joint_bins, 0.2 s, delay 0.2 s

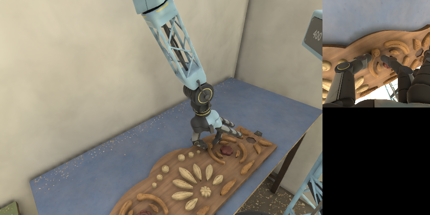R joints 5 78 -18 123 131 12 10, 349 -205 58, -24 -11 -96, -86 -44 26, 24, tips 0 -25 176, 30 124 157, 0 22 178, -30 123 159. Torso joints 850. Base. Camera 404 424 661, 19 -80 -56, -98 -21 -4

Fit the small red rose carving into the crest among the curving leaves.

129 125 128 130 127 127 128 40 128 128 128 128 128 128 128 128 128 128 128 128 128 128 128 128
